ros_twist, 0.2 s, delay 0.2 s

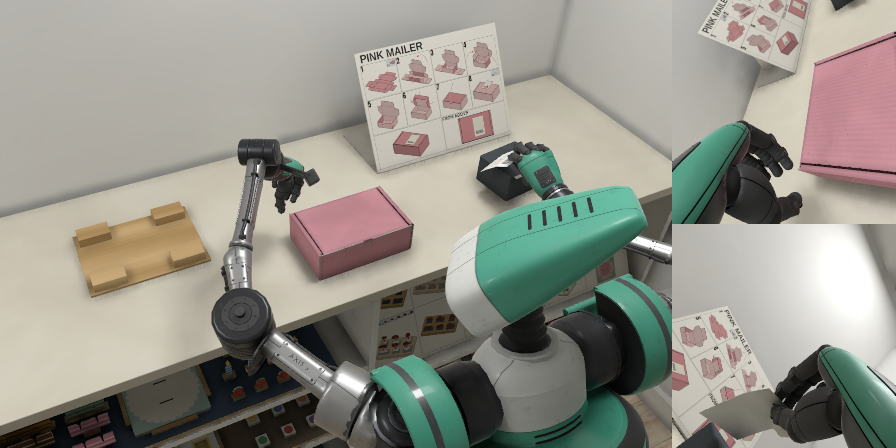R 615 -372 954, 90 -27 -34, 42 32 85, 0, tips 15 39 124, 21 52 125, 4 53 125, -13 48 122, -28 50 109. L 705 151 942, 8 7 -99, -62 78 1, 26, tips 15 -27 124, 21 -67 125, 4 -67 125, -13 -68 122, -27 -70 109. Base. Camera -356 577 1890, 67 -34 -66, -44 -90 2

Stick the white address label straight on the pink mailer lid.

right_twist: {linear: {x: 0.007, y: 0.225, z: 0.007}, angular: {x: -0.03, y: -0.03, z: -0.08}}
right_gripper: {position: 0.000}
right_thumb: {thumb_x: 0.000, thumb_y: 0.000, thumb_z: 0.000}
right_index: {index_x: 0.000, index_y: 0.000, index_z: 0.000}
right_middle: {middle_x: 0.000, middle_y: -0.008, middle_z: -0.003}
right_ring: {ring_x: 0.000, ring_y: 0.000, ring_z: 0.000}
right_little: {little_x: 0.000, little_y: 0.000, little_z: 0.000}
left_twist: {linear: {x: 0.000, y: 0.000, z: 0.000}, angular: {x: 0.00, y: 0.00, z: 0.00}}
left_gripper: {position: 0.026}
left_thumb: {thumb_x: 0.000, thumb_y: 0.000, thumb_z: 0.000}
left_index: {index_x: 0.000, index_y: 0.000, index_z: 0.000}
left_middle: {middle_x: 0.000, middle_y: 0.000, middle_z: 0.000}
left_ring: {ring_x: 0.000, ring_y: 0.000, ring_z: 0.000}
left_little: {little_x: 0.000, little_y: 0.000, little_z: 0.000}
cmd_vel: {linear: {x: 0.000, y: 0.000}, angular: {z: 0.00}}
